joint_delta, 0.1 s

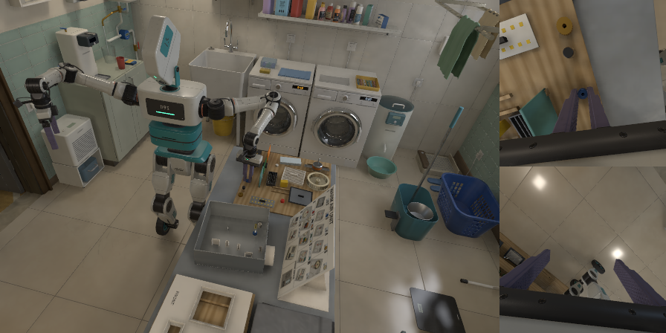R joints 141 59 -127 86 -67 101 -104, 450 -410 269, 0 0 -100, -82 -58 0, 128. L joints 78 122 -96 136 -97 74 5, 191 460 24, 0 0 -100, -17 -99 0, 18. Torso joints 363. Base. Camera 1453 669 1105, -78 -13 -61, -21 98 7

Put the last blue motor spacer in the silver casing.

R501499501498501502499500 L513505507503509518496482 T498 B500500500
